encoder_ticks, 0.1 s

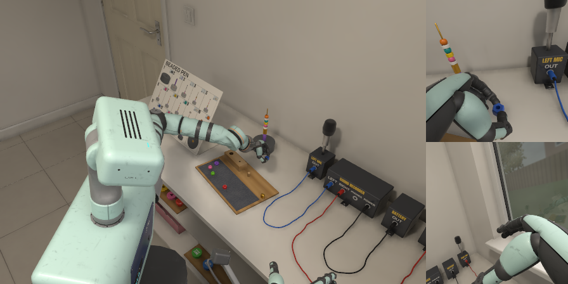R joints -1 130 36 137 -144 32 -28, 433 -111 438, 36 82 -44, 93 -30 21, 81, tips 13 -10 103, 18 89 104, 3 90 105. L joints -23 75 18 108 50 -57 124, 422 591 90, 55 -18 -82, -30 -95 1, 6, tips 15 -25 91, 15 -49 92, 6 -38 54. Torso joints 224. Base. Camera 318 -456 981, -8 78 -62, 99 10 0
2040,3528,2458,3606,406,2408,1726,81,13,-10,103,18,89,104,3,90,105,1787,2903,2258,3272,2619,1401,3463,6,15,-25,91,15,-49,92,6,-38,54,224,0,0,2048

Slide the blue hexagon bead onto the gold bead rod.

2038,3528,2459,3606,404,2409,1727,81,13,-10,103,18,89,104,3,90,105,1760,2932,2320,3231,2675,1362,3483,0,15,-28,89,16,-45,90,6,-37,55,224,0,0,2048
